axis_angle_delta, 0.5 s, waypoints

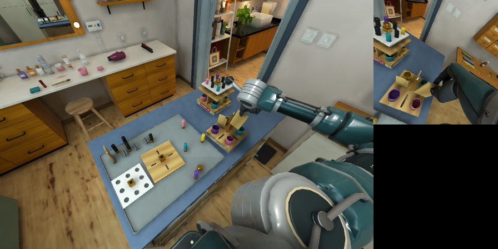R 347 -560 256, 14 -3 -99, 0 -100 3, 0, tips 14 37 123, 17 52 125, 6 45 63, -10 42 56, -22 41 51. Base. Head -39 48. Camera 154 -56 715, 50 -42 -76, -63 -78 1

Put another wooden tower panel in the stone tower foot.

position: -0.2 -2.9 -6.9; rotation: -0.86 -0.50 0.05 0.4; gripper: 0.0; thumb: 0.5 1.9 -0.8; index: 0.4 -1.8 -0.8; middle: 0.0 -0.1 0.0; ring: -0.1 0.1 -0.1; little: 0.0 0.1 0.0
base: 0.0 0.0 0.0
